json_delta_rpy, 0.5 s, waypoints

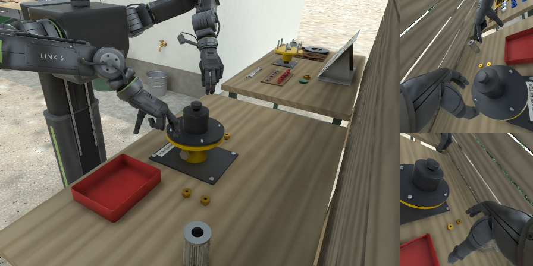R 508 -197 204, 0 0 -100, 86 50 0, 81, tips 12 -11 103, 20 89 104, 5 90 105, -8 34 55, -18 33 50. L 507 67 240, 0 1 -100, -71 70 1, 51, tips 13 -9 105, 20 -73 105, 6 -73 106, -9 -34 55, -18 -33 50. Base. Camera 906 -682 572, -42 75 -51, 86 51 4

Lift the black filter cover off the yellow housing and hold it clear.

{"right": {"position": {"x": 0.1, "y": -0.6, "z": 0.0}, "thumb": {"thumb_x": 0.0, "thumb_y": -0.1, "thumb_z": 0.3}, "index": {"index_x": -0.3, "index_y": 0.1, "index_z": 0.0}, "middle": {"middle_x": 0.1, "middle_y": 0.2, "middle_z": 0.0}, "ring": {"ring_x": -0.1, "ring_y": -0.1, "ring_z": 0.2}, "little": {"little_x": 0.6, "little_y": 0.1, "little_z": 0.0}}, "left": {"position": {"x": 0.2, "y": -63.1, "z": -34.6}, "rotation": {"roll": -0.3, "pitch": -0.2, "yaw": -0.1}, "grip": 0.61, "thumb": {"thumb_x": 0.0, "thumb_y": -0.1, "thumb_z": 0.0}, "index": {"index_x": 0.0, "index_y": 2.5, "index_z": 0.0}, "middle": {"middle_x": 0.0, "middle_y": 3.9, "middle_z": 0.0}, "little": {"little_x": -0.2, "little_y": 0.0, "little_z": 0.5}}, "base": {"forward": 0.1, "left": 0.0, "turn_left": 0.0}}
